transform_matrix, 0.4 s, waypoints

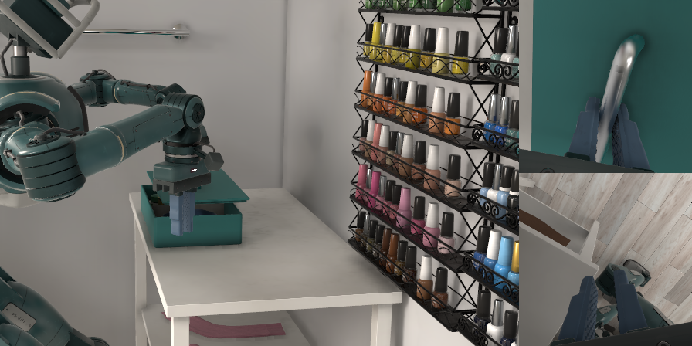R 318 -339 872, 0 0 -100, -70 -71 0, 18. L 436 285 835, 32 13 -94, -95 -1 -32, 14. Base. Camera 129 -1768 1273, 22 95 -20, 98 -22 2
right matrix: 0.710 -0.704 -0.002 0.318 -0.704 -0.710 -0.002 -0.339 0.000 0.002 -1.000 0.872; gripper: 0.018
left matrix: 0.055 -0.947 0.316 0.436 -0.991 -0.013 0.134 0.285 -0.123 -0.320 -0.939 0.835; gripper: 0.014
base: 0.000 0.000 0.000

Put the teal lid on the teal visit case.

right matrix: 0.710 -0.704 -0.001 0.318 -0.704 -0.710 -0.001 -0.340 0.000 0.002 -1.000 0.871
left matrix: 0.045 -0.950 0.309 0.417 -0.992 -0.006 0.128 0.267 -0.120 -0.312 -0.942 0.823; gripper: 0.000
